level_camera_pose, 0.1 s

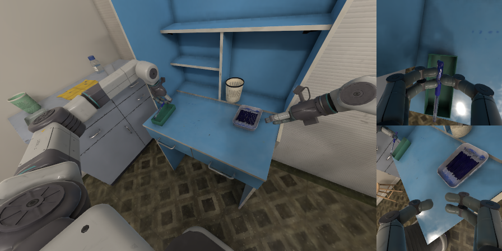R 262 408 348, -54 74 40, 83 41 37, 20, tips 0 -19 130, 12 18 131, -12 18 131. L -216 462 623, 2 96 26, 90 10 -42, 2, tips 0 11 127, 12 -10 131, -12 -8 131. Camera 536, -11 74 67, 99 15 0
R565602337446574540583541537020t500500500i500500500m500500500 L446616406502596526590510458002t500500500i500500500m500500500

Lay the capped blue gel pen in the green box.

R566602337446574540583541537020 L446617406502596527591510459000t500489495i500515490m500515487
